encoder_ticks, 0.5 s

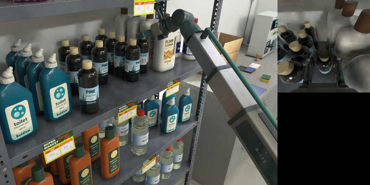R joints 19 121 146 146 21 -61 -20, 863 -203 1451, 89 3 -45, 3 -100 0, 39. Torso joints 680. Base. Camera 107 663 1756, 59 -66 -46, -74 -68 3
2264,3422,146,146,2289,1353,1817,39,680,0,0,2048

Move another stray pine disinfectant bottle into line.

2264,3422,146,146,2289,1353,1817,0,680,0,0,2048
